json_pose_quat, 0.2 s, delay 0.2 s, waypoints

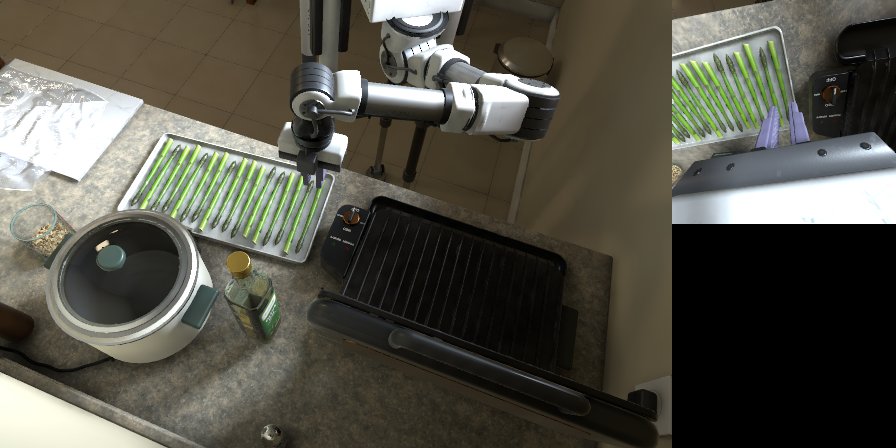R 520 -280 1047, 0 0 -100, 49 87 0, 14. Base. Camera 1008 -377 1756, -47 14 -87, 24 97 3
{"arm": {"position": [0.520, -0.280, 1.047], "rotation": [0.001, 0.251, 0.968, -0.001], "gripper": 0.014}, "base": [0.000, 0.000, 0.000]}

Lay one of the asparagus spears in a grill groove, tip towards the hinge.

{"arm": {"position": [0.520, -0.280, 1.027], "rotation": [0.001, 0.253, 0.968, -0.001]}, "base": [-0.001, 0.000, 0.000]}
